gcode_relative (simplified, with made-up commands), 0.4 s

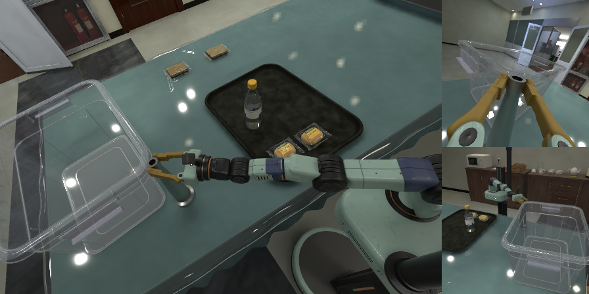R 389 559 280, 50 86 3, 86 -51 1, 27. Camera 21 449 756, 58 -11 -81, -38 -91 -14

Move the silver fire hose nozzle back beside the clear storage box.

G91 G1 X-29.7 Y14.9 Z-0.4 A0.2 B-0.2 C2.7 S17.1
